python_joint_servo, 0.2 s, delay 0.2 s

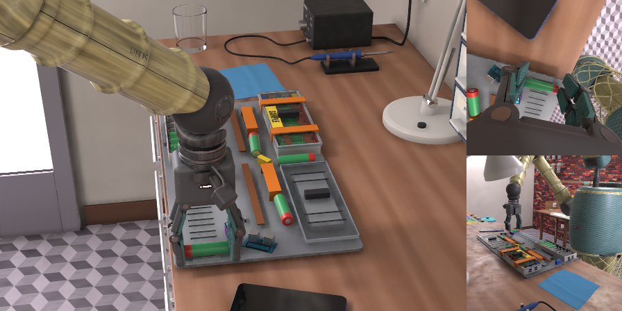R joints 151 23 28 119 -43 -51 133, 621 -143 37, 0 0 -100, -100 -7 0, 65. Torso joints 493. Camera 619 -1033 713, 4 86 -51, 100 -6 -2
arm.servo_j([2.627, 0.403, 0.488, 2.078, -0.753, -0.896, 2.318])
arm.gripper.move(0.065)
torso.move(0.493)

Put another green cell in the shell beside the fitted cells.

arm.servo_j([2.647, 0.407, 0.493, 2.074, -0.737, -0.916, 2.308])
arm.gripper.move(0.056)
